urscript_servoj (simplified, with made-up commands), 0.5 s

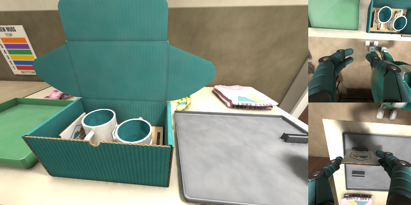R joints 63 93 -70 116 89 -69 -59, 371 -392 99, 0 0 -100, -13 99 0, 82, tips 0 -50 146, 12 46 147, -12 53 146. L joints 71 97 -27 129 -60 105 -31, 288 310 348, 1 0 -100, 0 -100 0, 29, tips 0 24 145, 12 -23 146, -12 -23 146. Torso joints 478. Base. Head 6 29. Camera 199 9 279, 87 9 -48, 10 -100 0
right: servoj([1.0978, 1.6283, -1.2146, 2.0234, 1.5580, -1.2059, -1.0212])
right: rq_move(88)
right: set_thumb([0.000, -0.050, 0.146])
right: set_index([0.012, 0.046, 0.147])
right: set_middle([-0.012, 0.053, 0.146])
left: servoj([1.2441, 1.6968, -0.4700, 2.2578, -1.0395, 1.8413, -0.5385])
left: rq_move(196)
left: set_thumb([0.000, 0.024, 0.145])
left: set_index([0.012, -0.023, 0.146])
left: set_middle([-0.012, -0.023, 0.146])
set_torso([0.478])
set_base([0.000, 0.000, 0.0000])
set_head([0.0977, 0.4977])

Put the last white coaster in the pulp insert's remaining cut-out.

right: servoj([1.2200, 1.6050, -1.1296, 2.0981, 1.6391, -1.3762, -0.7568])
right: rq_move(124)
right: set_thumb([0.000, -0.039, 0.146])
right: set_index([0.012, 0.041, 0.147])
right: set_middle([-0.012, 0.041, 0.147])
left: servoj([1.2664, 1.6495, -0.4962, 2.2198, -1.0484, 1.8771, -0.4961])
left: rq_move(195)
